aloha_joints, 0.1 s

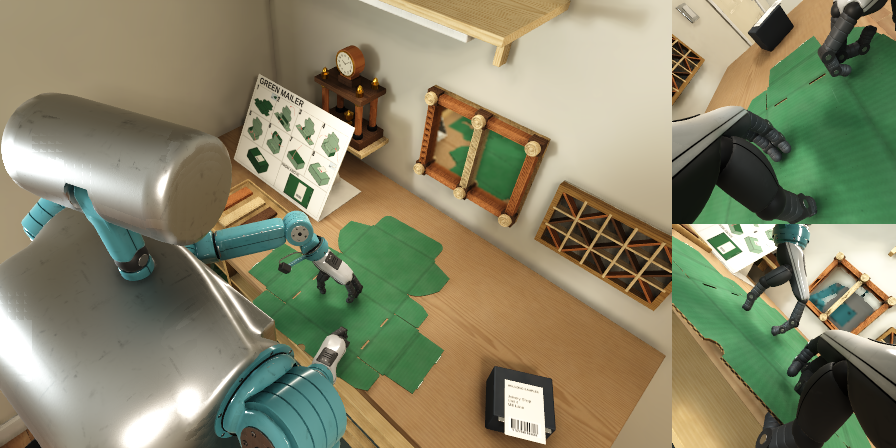R joints -20 13 -37 108 -50 -34 55, 321 -68 -2, 40 8 -91, 89 19 40, 30, tips 16 16 107, 16 77 108, 6 44 74. L joints 29 13 -40 78 49 -62 -40, 447 36 17, 0 0 -100, -35 94 0, 56, tips 17 -9 125, 21 -80 125, 4 -80 125. Torso joints 443. Base. Camera -79 -398 1000, 53 44 -73, 64 -77 0
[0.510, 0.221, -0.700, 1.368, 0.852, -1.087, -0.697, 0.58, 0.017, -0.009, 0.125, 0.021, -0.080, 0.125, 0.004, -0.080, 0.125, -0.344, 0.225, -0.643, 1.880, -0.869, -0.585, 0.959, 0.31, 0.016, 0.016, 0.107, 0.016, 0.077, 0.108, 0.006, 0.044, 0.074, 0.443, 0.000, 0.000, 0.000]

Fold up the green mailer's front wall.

[0.499, 0.219, -0.701, 1.337, 0.859, -1.062, -0.725, 0.43, 0.015, -0.016, 0.125, 0.021, -0.078, 0.125, 0.004, -0.080, 0.125, -0.285, 0.261, -0.682, 1.986, -0.693, -0.735, 0.824, 0.30, 0.016, 0.017, 0.106, 0.016, 0.077, 0.107, 0.007, 0.044, 0.074, 0.443, 0.000, 0.000, 0.000]
